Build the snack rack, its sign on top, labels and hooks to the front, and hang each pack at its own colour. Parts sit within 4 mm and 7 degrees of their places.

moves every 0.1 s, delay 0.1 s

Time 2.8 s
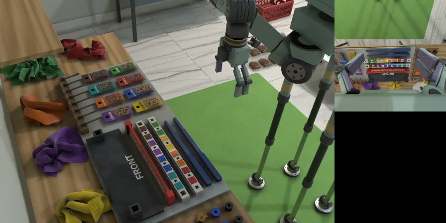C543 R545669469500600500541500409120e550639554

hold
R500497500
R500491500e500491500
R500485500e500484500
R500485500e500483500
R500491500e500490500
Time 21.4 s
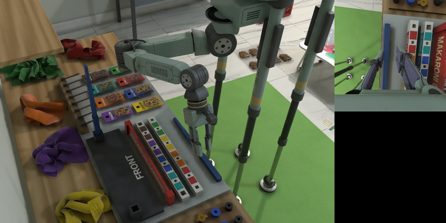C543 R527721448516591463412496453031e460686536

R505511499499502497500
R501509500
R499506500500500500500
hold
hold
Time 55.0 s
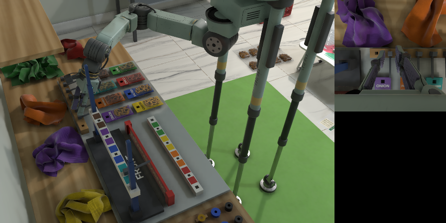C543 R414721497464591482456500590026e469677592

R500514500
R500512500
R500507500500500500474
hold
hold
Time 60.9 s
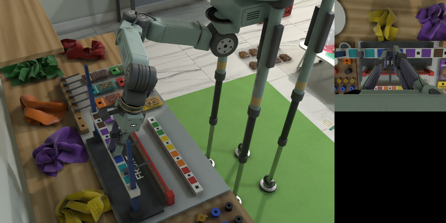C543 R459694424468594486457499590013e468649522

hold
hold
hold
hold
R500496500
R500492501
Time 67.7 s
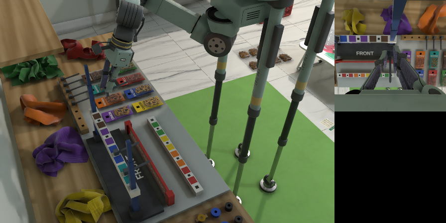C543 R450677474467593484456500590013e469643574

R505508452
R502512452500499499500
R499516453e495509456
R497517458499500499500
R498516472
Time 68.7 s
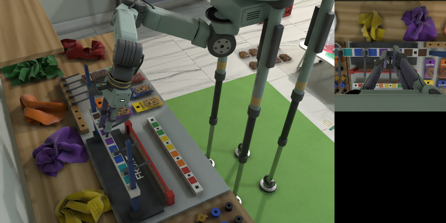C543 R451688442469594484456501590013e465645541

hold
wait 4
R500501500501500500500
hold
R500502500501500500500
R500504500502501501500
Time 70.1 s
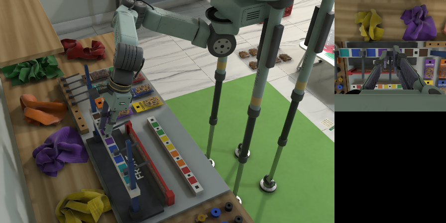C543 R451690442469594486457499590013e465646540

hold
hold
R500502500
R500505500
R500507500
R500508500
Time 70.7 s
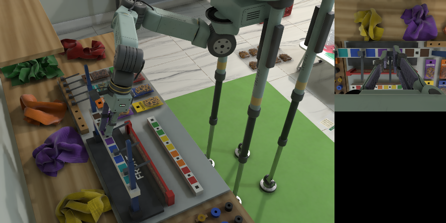C543 R451692442469594486457499590013e465646540

R500507500
R500505500500500500513
hold
hold
hold
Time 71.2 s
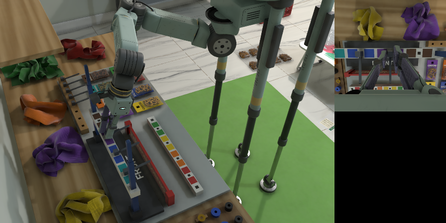C543 R451694442469594486457499590021e465647540

hold
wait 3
R500496500
R500492501
R501487505
R502484512
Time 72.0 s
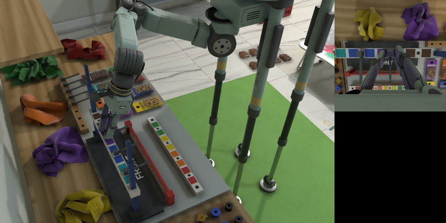C543 R451693442469594486457499590026e465647540

R505485526499500501500
R506488539499500502500
R504493545499500502500
R501499548499500501500
R495506547e503509548
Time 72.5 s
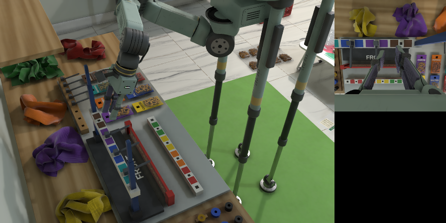C543 R453686458466593485457499590026e466643557

R490512547500500500500e504515548
R485518546e505520548
R481522544500500500500e508520545
R476524542e510520541
R472523539
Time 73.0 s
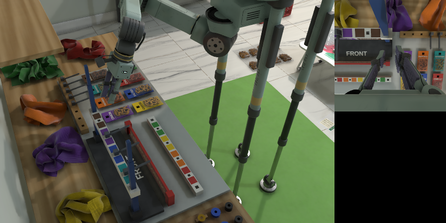C543 R447693484465592483456500590026e469651583

R467522536500500501500
R465521532
R460522531
R457520529
R456519527499500501500
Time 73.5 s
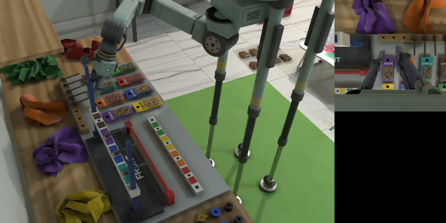C543 R428705503465592483456500590026e474662599

R456519526
R462519523
R469518518
R482516511500500501500
R492513505
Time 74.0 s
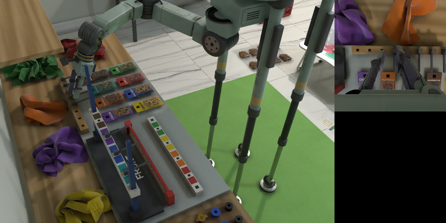C543 R407716516465592482456501590026e476671604

R497510502
R499506500500501501500
R500503499
hold
hold
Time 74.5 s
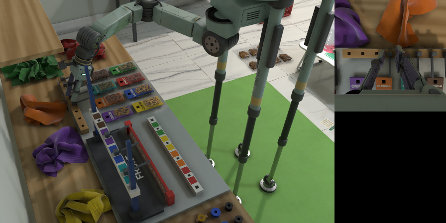C543 R405721517463591482457500590026e476673604

hold
hold
R501503500
R501507500499500501500
R501511500
R501514500
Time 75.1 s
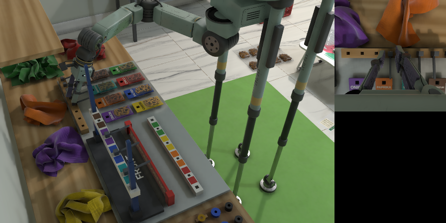C543 R405723517462591481457500590026e476674605

R500512500
R500508500500500500474
hold
R500500500
hold
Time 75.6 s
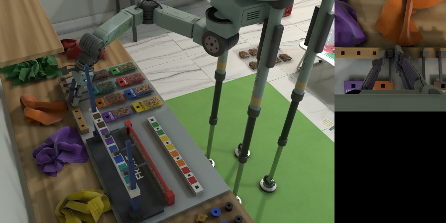C543 R405727517462591481456500590018e476677605

hold
hold
R500497500
R500493500
R501488500
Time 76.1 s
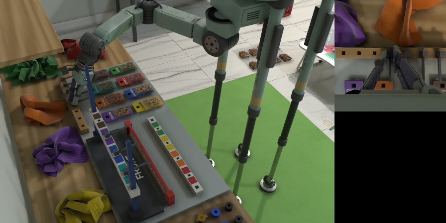C543 R405726517462591481456500590013e476676605

R505483500
R515478500
R525474499
R534471499501500499500
R540470499
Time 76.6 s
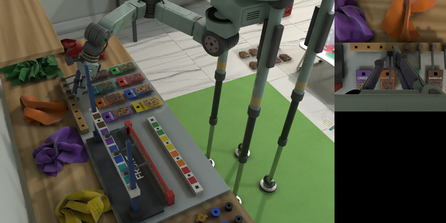C543 R413715517462591481457500590013e478671607

R543469499
R544469499500500498500e510485508
R544469498
R543470497
R542470495
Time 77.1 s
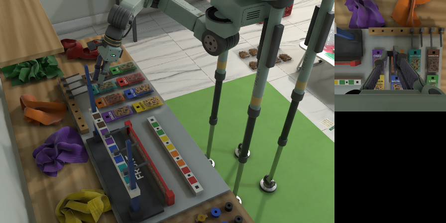C543 R436698516463591482457500590013e484661612

R538472491501499498500
R535475485
R533477479
R530478474500500498500
R525480469
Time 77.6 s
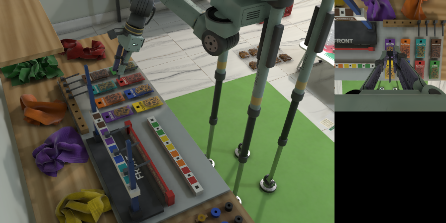C543 R456683509464592483456500590013e485649608

R519484465500500498500e483482465
R513488463e476495460
R504493461500500499500e477497458
R495498462e484494462
R486502463500500499500e485498464
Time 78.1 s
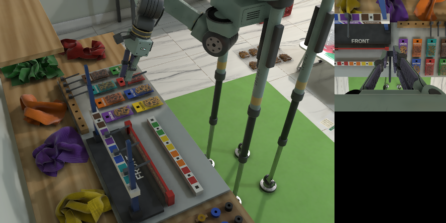C543 R463677489467593484456500590013e476641589

R477506462e480512462
R471511462500499499500e480518462
R467514462e485513463
R467514464500500500500e490508467
R471513469e493507472
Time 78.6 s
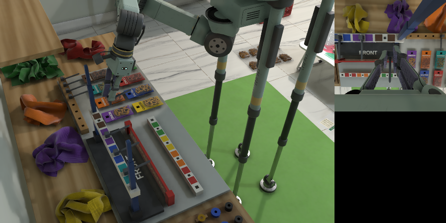C543 R449681468470594485456500590013e466645567

R480513479e495508481
R489512490
R495509497
R498505499
hold
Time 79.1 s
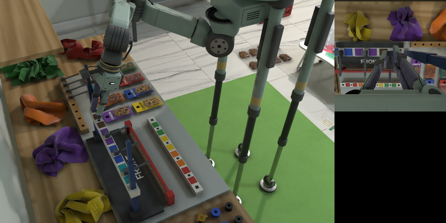C543 R442687460469594484456501590013e464649558

R500501501
hold
hold
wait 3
R500502500
R500504500
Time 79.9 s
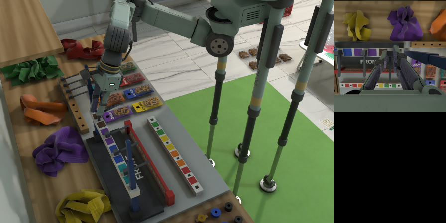C543 R442688461469594484456501590013e464649559

R500506500
R500505500
R500504500
R500502500
hold
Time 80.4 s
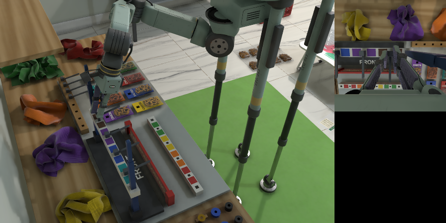C543 R442690461469594484456501590013e463650559

hold
R500502500
R500505500
R500507500
R500508500
R500507500
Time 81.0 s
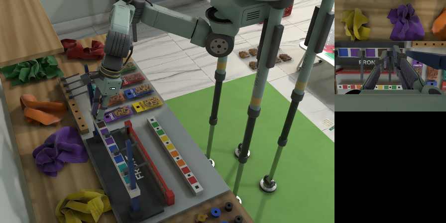C543 R442692461469594484456501590013e463651559

R500504500500500500513
R500502500
hold
hold
hold
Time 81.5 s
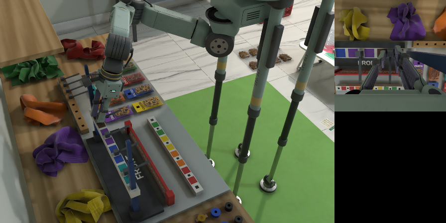C543 R442694460469594484456501590026e463652559

hold
R500497500
R501492500500500500512
R504487500500498500500
R508484499500495500500
R517484498499490500500
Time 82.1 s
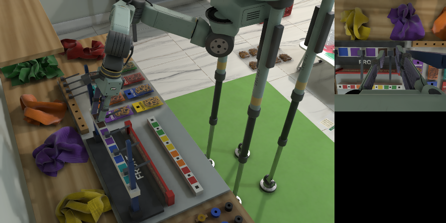C543 R443691461470594484455501589029e463650559

R526486497498485501500
R530490497498482501500
R530494497498482500500
R529499498498482500500
R529503499498481501500
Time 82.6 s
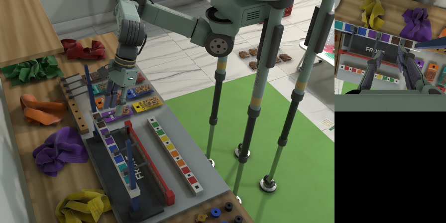C543 R456685459474593473432503574038e464650563

R529507499498481501500
R528511500498481500500
R526513500498481500500
R525514500498481500500
R526516499498481500500e495525504
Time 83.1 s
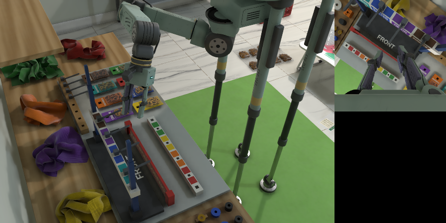C543 R471689459484591462411503545038e462657567

R524518500498481500500
R523520499498481501500
R522521499498481501500
R521522499498481500500
R520523499498481500500
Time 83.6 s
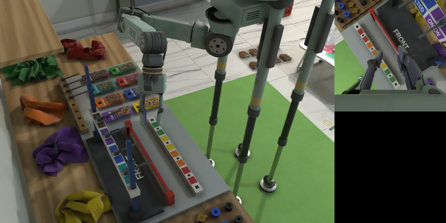C543 R485699458498589455401503510038e461670569

R518524498498481500500
R518524498498481501500
R518525498498482501500
R518525499498482500500
R516524499498484500500
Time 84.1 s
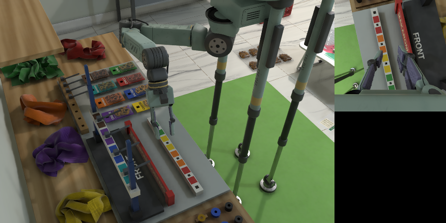C543 R495712457513588454403501474038e460683569

R512520499498488500500
R507518500499493500500
R503514500500497500500
R501510500
R500506500
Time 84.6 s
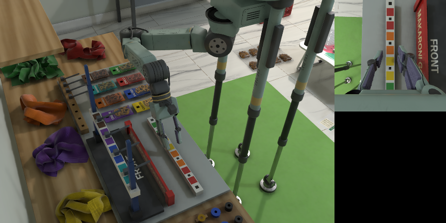C543 R501723457522587455410500456038e461692568

hold
hold
hold
R499504500
R499508500
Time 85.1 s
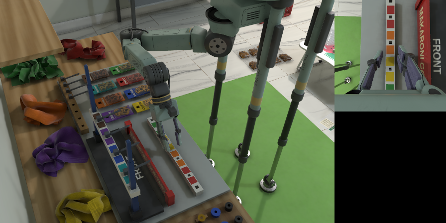C543 R501725457522587455410500456038e461692569

R500513500
R500516500
R500513500
R500509500500500500462
hold
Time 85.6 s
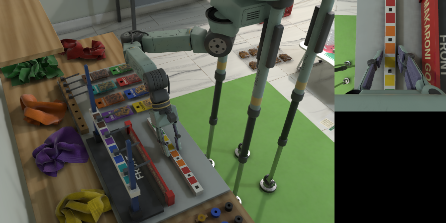C543 R501731457523587455410501456038e462696570

R500500500
hold
hold
hold
R500495500
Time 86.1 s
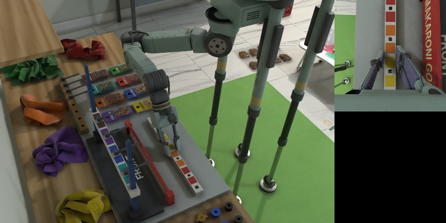C543 R501732457522587455410500456027e462696570

R500490500
R500483500
R499476500
R496471498
R492468496e497486491
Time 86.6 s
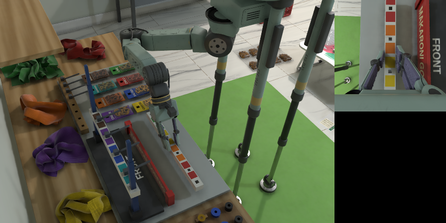C543 R500723457522587455410500456027e461692569

R485462493
R480456490
R479454489
R478452489
R477454489
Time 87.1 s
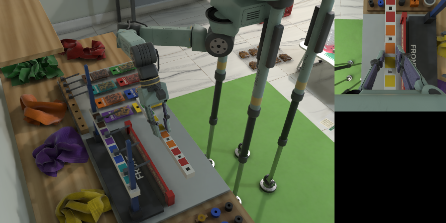C543 R491701452523587456410501456027e459681563

R477453489
R478455489
R476454488499501501500
R476455489
R476455489
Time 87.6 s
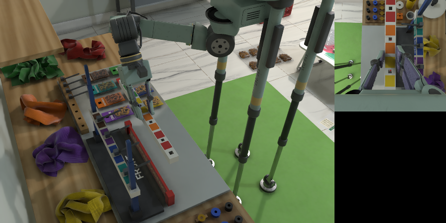C543 R478675446522587455410500456027e459666554

R476456488
R475456487
R475456488
R475457488
R476466487
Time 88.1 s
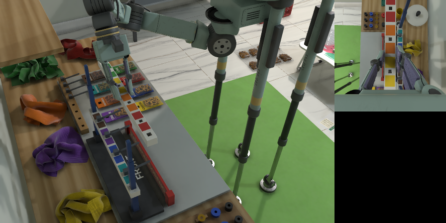C543 R464651440522587455410500456027e463651542

R476477487
R478490488
R483501490
R490505494
R497504498
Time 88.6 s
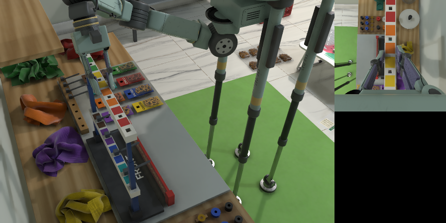C543 R453643434522587455410500456027e469643530

R500502500
hold
hold
R500502500
R500503500
R500505500500499499500
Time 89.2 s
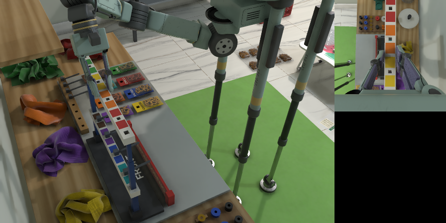C543 R453645434522587455410500456027e468644530

R500506501
R500506501
R500504500
R500503500
R500502500
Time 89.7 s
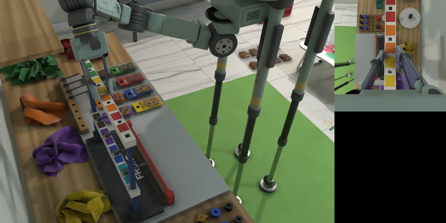C543 R453648434523586455410500456027e467646530

hold
hold
hold
R500506500
R500514500
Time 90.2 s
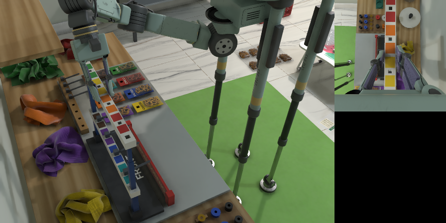C543 R453648434523586455410500456027e467646531

R500523500
R500527501
R500526501
R500521500
R500515500
